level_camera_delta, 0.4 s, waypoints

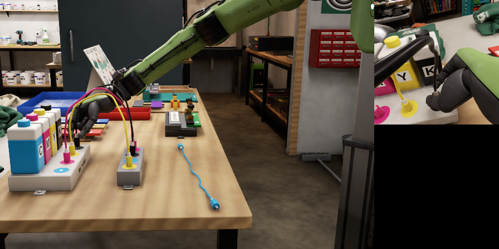R -306 307 1113, -24 74 -63, -93 0 36, 8, tips 18 31 124, 16 63 126, 7 44 67, -10 42 59. Base. Camera 388, 0 24 97, 100 -1 0

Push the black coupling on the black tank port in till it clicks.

R500498500500499500501t497499500i500499500m500499506r500499506 B500500501
